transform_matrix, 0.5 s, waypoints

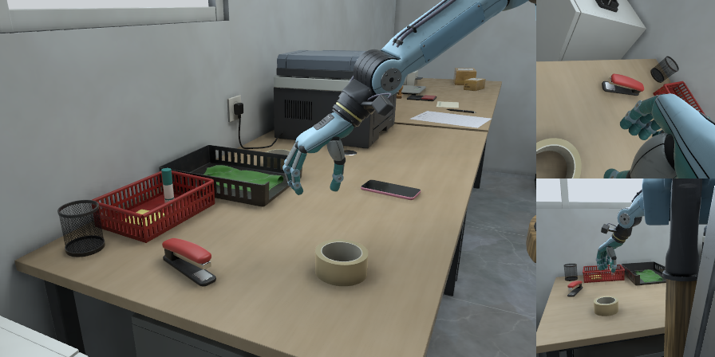R 726 231 164, 1 0 -100, 82 58 1, 53, tips 15 13 124, 21 81 125, 4 81 125, -12 82 122, -28 84 110. Camera 422 1000 483, 44 -83 -35, -89 -46 -2
matrix: -0.576 0.818 0.014 0.726 0.818 0.576 0.005 0.231 -0.004 0.014 -1.000 0.164; gripper: 0.053; thumb: 0.015 0.013 0.124; index: 0.021 0.081 0.125; middle: 0.004 0.081 0.125; ring: -0.012 0.082 0.122; little: -0.028 0.084 0.110

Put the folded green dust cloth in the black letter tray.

matrix: -0.577 0.816 0.012 0.729 0.817 0.577 0.004 0.226 -0.003 0.012 -1.000 0.174; gripper: 0.060; thumb: 0.015 0.010 0.124; index: 0.021 0.084 0.125; middle: 0.004 0.084 0.125; ring: -0.012 0.084 0.122; little: -0.028 0.086 0.110
